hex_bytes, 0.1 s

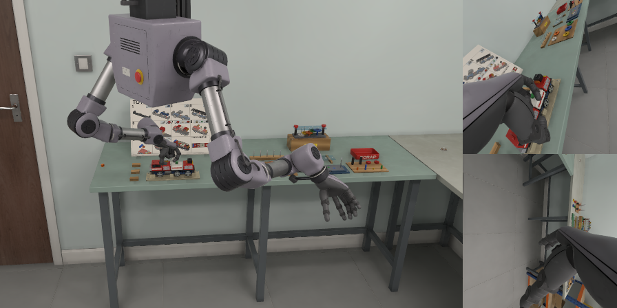R 358 743 1254, 21 76 -61, 72 30 63, 96, tips 15 -12 123, 26 105 124, 5 106 125, -16 106 122, -40 102 103. L -261 835 1849, -1 100 0, -60 0 -80, 19, tips 15 -23 108, 23 -70 110, 5 -44 74, -11 -40 66, -27 -38 59. Base. Camera 934, 1 39 92, 100 -2 0

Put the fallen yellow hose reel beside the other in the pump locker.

800800800800800800000800800800800800800800800800800800800800800800800800800800800800CE98008008008008008008008008008008008008008008007CE83F7E2
